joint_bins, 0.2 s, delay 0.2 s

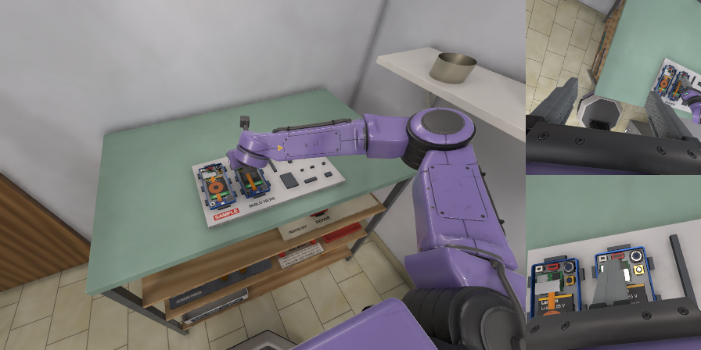R joints 105 43 68 107 38 70 57, 614 -153 40, 64 1 -76, 1 -100 0, 0. L joints 167 -9 -34 75 66 -108 -162, 506 339 385, 28 -18 -94, 17 -96 23, 94. Torso joints 635. Base. Head -22 48. Camera 123 -30 530, 62 -25 -74, -37 -93 0

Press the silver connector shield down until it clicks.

126 127 127 127 127 126 130 4 127 128 128 127 128 128 128 255 128 128 128 128 128 128
